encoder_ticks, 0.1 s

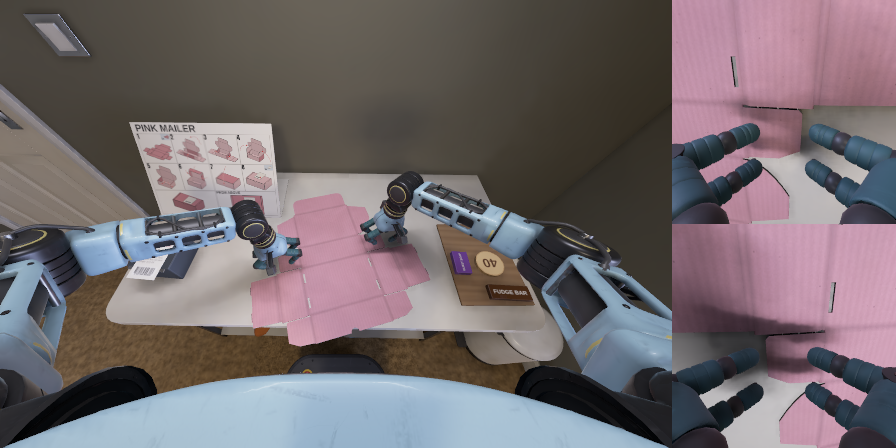R joints 57 33 -77 80 71 -76 -60, 496 -138 22, -4 13 -99, -25 96 14, 38, tips 19 -28 112, 19 27 113, -19 27 113, -19 -27 112. L joints 65 49 -96 106 69 -64 -15, 419 160 22, 3 -14 -99, -25 96 -14, 39, tips 19 28 113, 19 -28 112, -19 -27 112, -19 27 112. Torso joints 698. Base. Head 0 55. Camera 126 0 637, 57 0 -82, 0 -100 0
2695,2427,1174,2959,2858,1185,1363,38,19,-28,112,19,27,113,-19,27,113,-19,-27,112,2784,2611,961,3253,2830,1324,1877,39,19,28,113,19,-28,112,-19,-27,112,-19,27,112,698,0,0,2048,2048,2675

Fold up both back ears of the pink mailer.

2677,2402,1166,2912,2842,1217,1339,36,19,-26,111,19,27,111,-19,25,112,-19,-26,111,2758,2590,953,3216,2809,1352,1878,34,19,25,111,19,-24,110,-19,-23,110,-19,23,110,698,0,0,2048,2046,2674
